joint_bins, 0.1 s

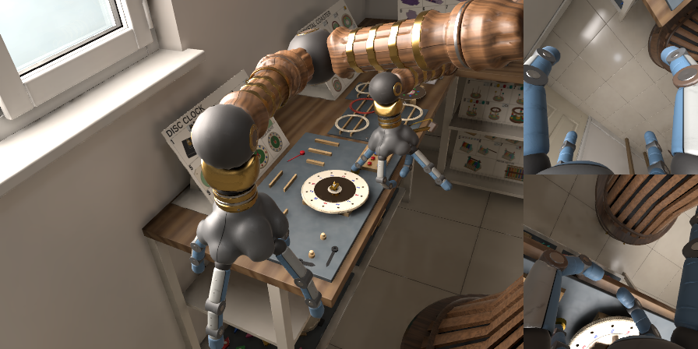R joints 62 47 -117 123 52 -96 -5, 378 -111 42, -20 5 -98, 26 97 0, 36, tips 0 -28 162, 144 0 159, 0 28 163, -146 0 157. L joints -18 74 88 124 -77 -101 -14, 445 550 291, 0 0 -100, 0 -100 0, 195, tips 0 110 179, 110 0 179, 0 -110 179, -110 0 179. Torso joints 435. Camera 141 940 867, 45 -67 -59, -87 -48 -11

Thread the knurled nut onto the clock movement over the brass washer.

126 128 131 125 130 128 125 47 128 128 128 128 128 128 128 128 128 128 128 128 128 128 128 128 128 128 128 255 128 128 128 128 128 128 128 128 128 128 128 128 128
